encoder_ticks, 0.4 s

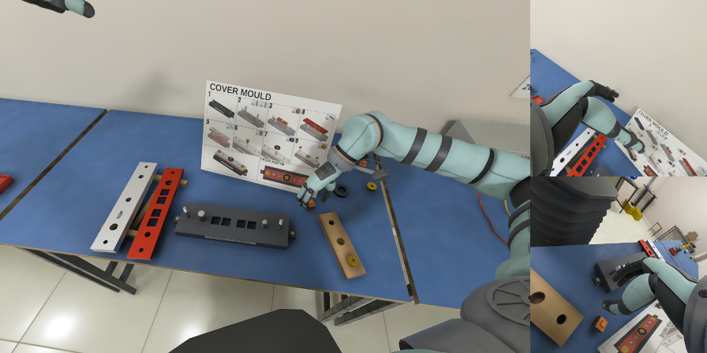R joints 40 73 -41 113 -97 81 102, 381 -240 113, -7 -5 -100, -6 100 -4, 36, tips 13 15 104, 20 63 105, 6 64 106. L joints 107 78 -54 127 98 -86 162, 461 98 511, 41 -75 -52, -86 -51 7, 81, tips 13 10 103, 18 -89 104, 3 -89 105. Torso joints 259. Base. Head -16 45. Camera 127 -23 580, 60 -19 -78, -27 -96 3
2508,2884,1581,3331,948,2971,3213,36,13,15,104,20,63,105,6,64,106,3263,2932,1429,3493,3164,1065,3896,81,13,10,103,18,-89,104,3,-89,105,259,0,0,2048,1868,2557

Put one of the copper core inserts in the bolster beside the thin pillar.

2370,3034,1643,3284,1083,2959,3080,36,13,15,104,20,63,105,6,64,105,3263,2931,1429,3493,3164,1065,3897,81,13,10,103,18,-89,104,3,-89,105,259,0,0,2048,1868,2557
